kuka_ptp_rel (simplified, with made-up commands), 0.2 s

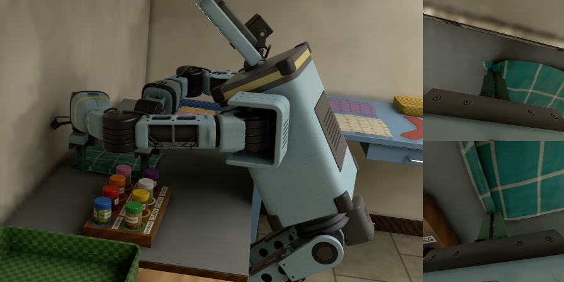R joints 119 -9 -96 84 -92 84 -100, 416 135 13, 0 1 -100, 22 -98 -1, 4. L joints 116 28 -90 75 -95 87 -121, 615 179 13, 1 1 -100, 21 -98 -1, 5. Torso joints 338. Base. Camera -189 1536 720, 25 -90 -35, -95 -31 11

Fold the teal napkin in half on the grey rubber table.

R: PTP_REL {A1 0.04, A2 -0.13, A3 -0.05, A4 -0.21, A5 0.07, A6 0.11, A7 -0.09}
R: GRIP(4.3)
L: PTP_REL {A1 0.00, A2 -0.08, A3 0.00, A4 -0.21, A5 0.09, A6 0.07, A7 -0.17}
L: GRIP(4.4)
